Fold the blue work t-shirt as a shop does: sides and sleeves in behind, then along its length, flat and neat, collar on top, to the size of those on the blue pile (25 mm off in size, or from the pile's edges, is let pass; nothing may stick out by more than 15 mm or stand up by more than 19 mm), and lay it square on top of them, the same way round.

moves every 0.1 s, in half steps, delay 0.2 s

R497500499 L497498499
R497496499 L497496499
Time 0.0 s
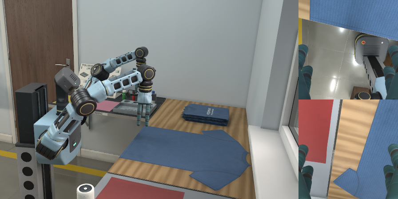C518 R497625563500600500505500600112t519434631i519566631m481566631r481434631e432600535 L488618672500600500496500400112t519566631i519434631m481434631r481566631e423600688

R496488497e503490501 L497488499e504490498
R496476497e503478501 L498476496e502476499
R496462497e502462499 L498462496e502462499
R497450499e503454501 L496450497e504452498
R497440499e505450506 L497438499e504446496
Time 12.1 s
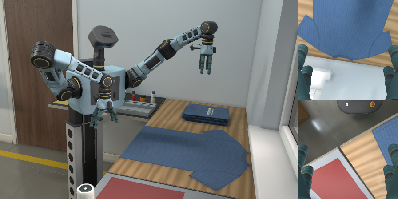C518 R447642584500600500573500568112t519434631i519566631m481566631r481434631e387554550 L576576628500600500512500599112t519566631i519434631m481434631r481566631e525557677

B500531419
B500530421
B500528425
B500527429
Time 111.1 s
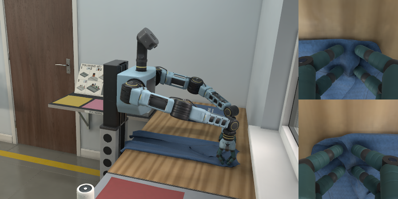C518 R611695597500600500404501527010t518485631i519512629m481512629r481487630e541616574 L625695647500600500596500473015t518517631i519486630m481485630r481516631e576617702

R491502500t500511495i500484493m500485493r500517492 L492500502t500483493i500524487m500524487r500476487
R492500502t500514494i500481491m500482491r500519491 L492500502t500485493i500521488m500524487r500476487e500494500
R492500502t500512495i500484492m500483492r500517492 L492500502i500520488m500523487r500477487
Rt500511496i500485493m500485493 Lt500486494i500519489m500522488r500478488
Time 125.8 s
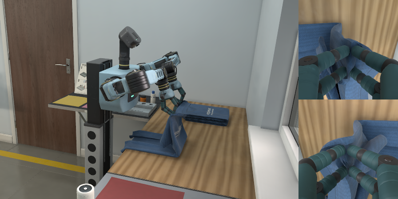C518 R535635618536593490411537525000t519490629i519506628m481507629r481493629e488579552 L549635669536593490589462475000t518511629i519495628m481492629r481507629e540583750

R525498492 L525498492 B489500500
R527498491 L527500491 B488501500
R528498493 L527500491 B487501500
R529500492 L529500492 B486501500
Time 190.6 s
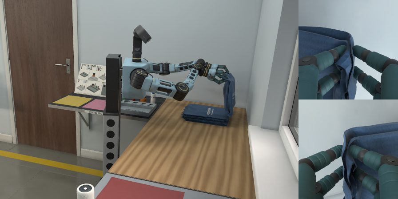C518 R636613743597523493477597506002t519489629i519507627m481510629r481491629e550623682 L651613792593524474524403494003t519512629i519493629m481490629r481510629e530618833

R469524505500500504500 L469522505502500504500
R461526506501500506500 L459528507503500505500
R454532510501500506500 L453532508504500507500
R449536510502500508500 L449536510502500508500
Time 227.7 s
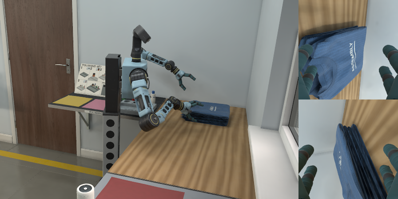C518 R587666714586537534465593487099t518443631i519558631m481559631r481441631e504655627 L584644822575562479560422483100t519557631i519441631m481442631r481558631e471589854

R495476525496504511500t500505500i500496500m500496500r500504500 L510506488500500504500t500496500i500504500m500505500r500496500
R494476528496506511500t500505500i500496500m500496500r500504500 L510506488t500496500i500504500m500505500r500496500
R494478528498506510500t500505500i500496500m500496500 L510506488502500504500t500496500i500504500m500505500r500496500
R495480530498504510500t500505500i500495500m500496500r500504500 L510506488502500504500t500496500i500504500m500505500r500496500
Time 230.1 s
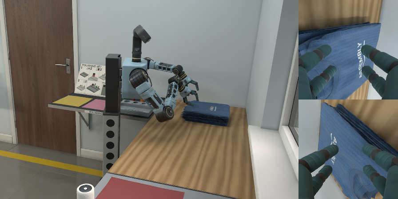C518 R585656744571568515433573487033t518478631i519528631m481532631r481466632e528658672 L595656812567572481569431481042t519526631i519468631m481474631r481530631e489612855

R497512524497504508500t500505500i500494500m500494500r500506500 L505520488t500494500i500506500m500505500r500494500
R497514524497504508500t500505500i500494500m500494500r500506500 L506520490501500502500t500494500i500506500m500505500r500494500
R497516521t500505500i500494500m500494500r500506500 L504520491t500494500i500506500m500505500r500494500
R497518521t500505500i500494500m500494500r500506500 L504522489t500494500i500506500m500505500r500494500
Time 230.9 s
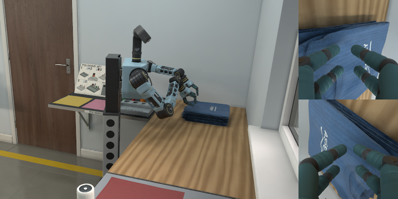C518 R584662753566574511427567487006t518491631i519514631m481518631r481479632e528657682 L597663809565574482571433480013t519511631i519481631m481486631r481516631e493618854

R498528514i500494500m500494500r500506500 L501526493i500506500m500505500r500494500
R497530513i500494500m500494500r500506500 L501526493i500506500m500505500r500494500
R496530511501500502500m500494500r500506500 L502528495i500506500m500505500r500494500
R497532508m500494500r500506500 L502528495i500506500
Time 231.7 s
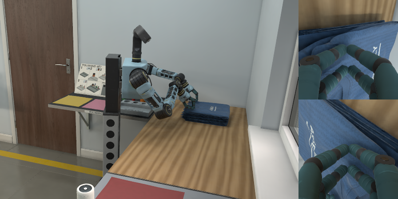C518 R584672758566575511427567487000t518494632i519507633m481506632r481492632e526658684 L599673808565574482571433480000t519505632i519491632m481493632r481507632e495623852

R499520498t500509496i500486493m500489495r500510495 L498514496t500476485i500534476m500534475r500466475
R497514499t500517490i500473484m500477486r500522486 L499510498i500533476r500467475
Rt500525485i500464474m500467476r500532477
Rt500524485i500464474m500468476r500532477
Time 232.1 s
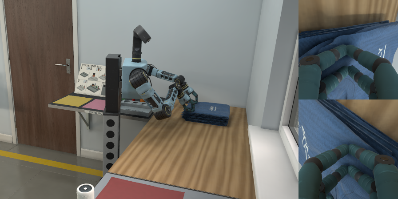C518 R584677758566574511427567487000t518495631i519506632m481505631r481493631e525659683 L599677807565574482571433480000t519502630i519493631m481495631r481505631e495625852

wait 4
R500498496
hold
hold
hold
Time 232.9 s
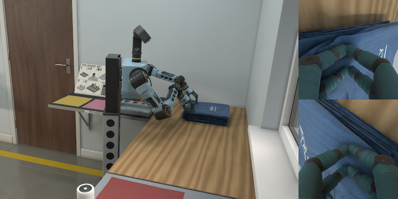C518 R584678758566575511427567487000t518496631i519505632m481504630r481494630e524660683 L599678808565574482571433480000t519502630i519493631m481495631r481505631e495625851

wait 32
R499500498499500503500 L498498496502500504500
R497500499499500507500 L498498496502500508500
R497498499499500512500 L499498498504500512500
R497498499497500513500 L497498499505500513500
R496498500497500513500 L496500500504500512500
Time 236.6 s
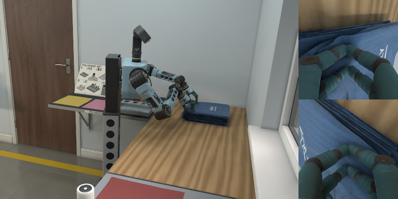C518 R584678758565575511426566487000t518496631i519505632m481504630r481494630e525659683 L599677807563575482572434480000t519502630i519493631m481495631r481505631e496625851

R493498499498500510500 L493498499503500510500
R491498500 L491498500
R491500500 L489498501
R491500500 L489498501501500502500
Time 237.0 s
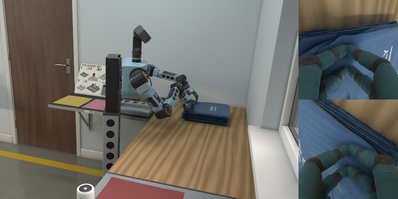C518 R584678758560580510422560486000t518496631i519505632m481504630r481494630e525658685 L599678808559579484576439478000t519502630i519493631m481495631r481505631e498626850

R489500501 L489498501
R491498500 L490498498
R491498500 L491498500
R493498499 L493500499
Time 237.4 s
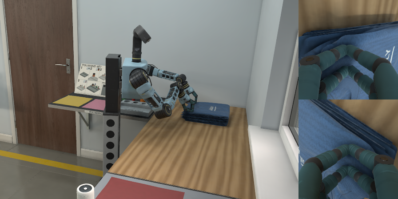C518 R583678758558581510421559486000t518496631i519505632m481504630r481494630e525658685 L597678808557581484578441478000t519502630i519493631m481495631r481505631e497625851

R493500499
hold
hold
L497498499
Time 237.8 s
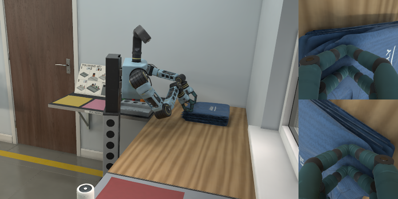C518 R582678759558581510420559486000t518496631i519505632m481504630r481494630e525659685 L596678808557581484578441478000t519502630i519493631m481495631r481505631e497625851

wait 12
L496500497
R499502498 L496502497
hold
R496504497 L497502499
L497502499
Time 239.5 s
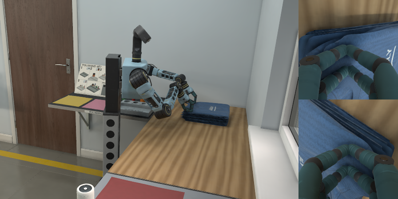C518 R582678759558581510421559486000t518496631i519505632m481504630r481494630e525659685 L596678808557581484578441478000t519502630i519493631m481495631r481505631e497625851

R495502498 L496502500
R493500499 L493500499
R491500500 L493500499t500477485
L491498500
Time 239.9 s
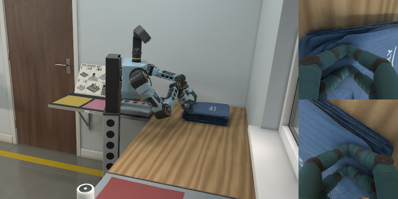C518 R581679759558581510421559486000t518496631i519505632m481504630r481494630e524659685 L596678808557581484578441478000t519502630i519493631m481495631r481505631e496625851

R491500500 L491498500
hold
hold
hold
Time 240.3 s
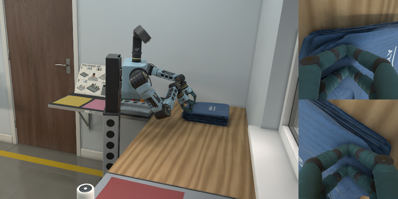C518 R580679759558581510421559486000t518496631i519505632m481504630r481494630e524659685 L594678809557581484578441478000t519502630i519493631m481495631r481505631e496624852

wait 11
R497500499 L495500498
R496500500
L493500499
R493498499 L492498502
R493498499 L491498500
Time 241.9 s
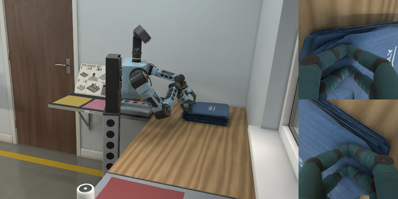C518 R580679759558581510421559486000t518496631i519505632m481504630r481494630e524659685 L594678809557581484578441478000t519502630i519493631m481495631r481505631e495623852

R491498500 L491498500
R491500500 L491500500
L491500500
R494500501
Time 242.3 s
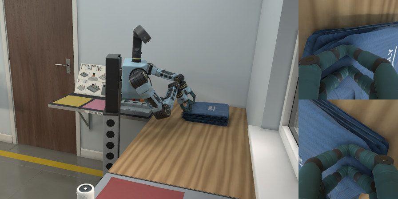C518 R579679759558581510421559486000t518496631i519505632m481504630r481494630e524659685 L593678809557581484578441478000t519502630i519493631m481495631r481505631e494623852

L493498499
hold
hold
hold
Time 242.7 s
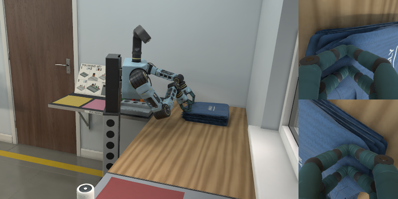C518 R578679760558581510421559486000t518496631i519505632m481504630r481494630e524659685 L592678809557581484578441478000t519502630i519493631m481495631r481505631e494622853

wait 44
R496494497e494500505 L499494498
R496488497 L499488498
R496476497 L499476498
R499468498 L497466499
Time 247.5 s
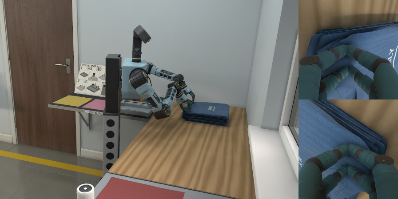C518 R578678760558581510421559486000t518496631i519505632m481504630r481494630e523659686 L592678809557581484578441478000t519502630i519493631m481495631r481505631e493622853

R499458498 L496458497
R499456498 L498456496
R499454498 L498454496
R499454498 L499454498
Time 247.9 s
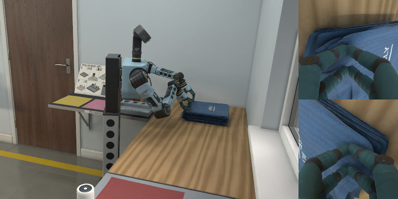C518 R578674760558581510420559486000t518496631i519505632m481504630r481494630e524659687 L592674810557581484578441478000t519502630i519493631m481495631r481505631e493620853

R499454498t500522486i500466474m500469477r500531478 L497454499
R499456498t500517489i500473481m500477483r500523484 L499456498t500483488i500528481m500529480r500472480
R497466499t500510494i500482489m500485491r500514491 L498464496t500488492i500522487m500522486r500478486
R496476497t500503498i500492495m500495497r500504497 L498476496t500492494i500515491m500515490r500485490
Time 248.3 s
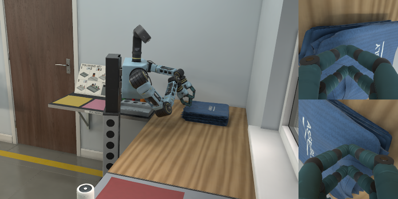C518 R578666760558581510420559486000t518496631i519505632m481504630r481494630e526656689 L592666809557581484578441478000t519502630i519493631m481495631r481505631e493618854

Rt500500499i500497497m500500499r500500499 L499486498t500498498i500506496m500507496r500494496
R498492496i500497498m500500499r500500499 Lt500501500i500501499m500502498r500498498
Rt500501499 L497496499i500501499m500502499
R499498498 Li500501499r500498499
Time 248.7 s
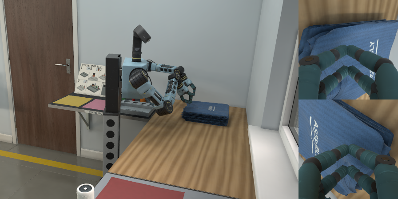C518 R578662760558581510420559486000t518494631i519506631m481505630r481492630e527655690 L592661809557581484578441478000t519504630i519493630m481495630r481506631e493616854

Lr500497498
Rr500502499 Li500502499m500502498
Rt500496502i500502501m500504502r500497502 Lt500504502i500497502m500497501r500503501
Rt500475506i500526506m500527507r500475507 Lt500528506i500475506m500473506r500526506
R496498497499500503500t500453505i500549504m500551505r500454505 L497498499501500502500t500552504i500451504m500451504r500553504
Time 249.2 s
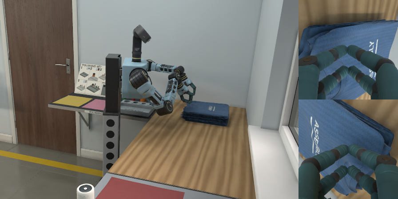C518 R578661760558581510420559486000t518494630i519507631m481506630r481492629e527654690 L592661809557581484578441478000t519505630i519491630m481493630r481507630e493616854

R494498496t500449500i500558499m500557499r500448500 L495498498t500554499i500445499m500445500r500555500
R494498496500500504500t500460495r500459496 L493498499502500504500t500538494m500458495r500541495
R491498496500500504500t500479494i500523494m500522494r500477495 L493496499502500504500t500517495i500479495
R491498496498500505500t500492497i500508497m500508497 L491496500501500506500i500493497m500491497
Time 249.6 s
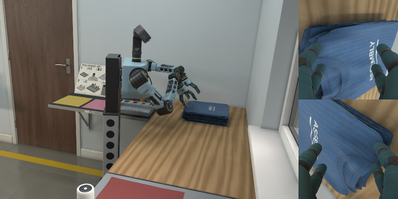C518 R578661759557581509420558486092t518446636i519554636m481554636r481448636e527654690 L592661810556581484578442478096t519557635i519445636m481447636r481554636e493616854

R490496494498500505500i500502498r500497498 L491496500501500506500r500503498
R490496494499500507500i500500499 L489496501501500506500r500500499
R490496494499500507500t500501499i500499499r500500499 L491496500503500505500t500499500
R489498496499500507500t500501500 L489496501503500505500m500501500
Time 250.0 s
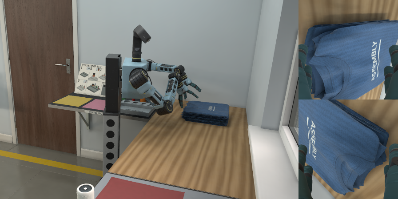C518 R577661759555583509418555486112t518432631i519568632m481567632r481433632e527654691 L590661810553583485580445478112t519567631i519433632m481433631r481567631e493616854

R491498496m500500499 L491496500503500505500i500501500r500499500
R491498496498500505500t500501500i500499500m500499500r500501500 L489496501502500508500
R491498496499500507500 L491498500
R491498496499500507500 L491498500501500506500
